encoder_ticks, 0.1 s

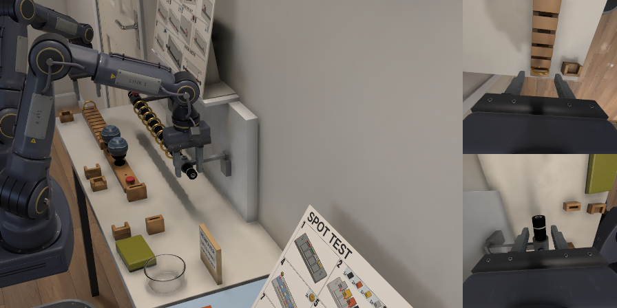R joints -47 30 -62 90 7 71 -103, 465 -249 148, 0 0 -100, -100 -1 0, 46. L joints 12 15 -34 92 -6 61 49, 353 512 82, 0 0 -100, -100 -2 0, 62. Torso joints 406. Base. Camera 32 -1609 954, 33 82 -47, 92 -38 -2
1515,2388,1348,3073,2122,2853,877,46,2185,2223,1661,3096,1976,2744,2607,62,406,0,0,2048

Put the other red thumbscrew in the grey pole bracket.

1518,2387,1348,3074,2122,2852,875,46,2184,2223,1661,3096,1975,2744,2610,62,406,0,0,2048
